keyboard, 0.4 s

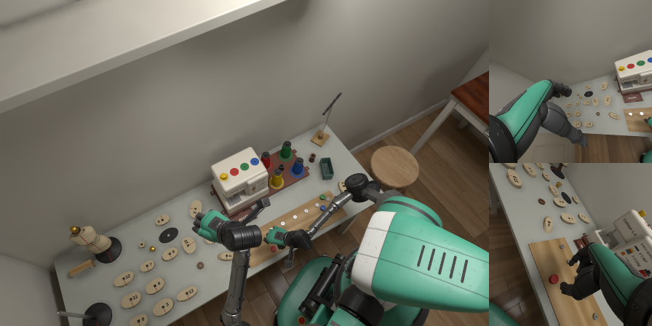R 77 1410 362, 0 100 1, -90 0 43, 25, tips 15 19 124, 15 75 125, 6 43 74, -10 40 66, -21 39 59. L -101 890 270, 0 100 0, 79 0 -61, 96, tips 15 12 123, 21 -106 124, 4 -106 125, -13 -107 122, -28 -104 102. Base. Camera 1507, -3 88 48, 100 4 0

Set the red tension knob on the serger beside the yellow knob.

R> f7 x1
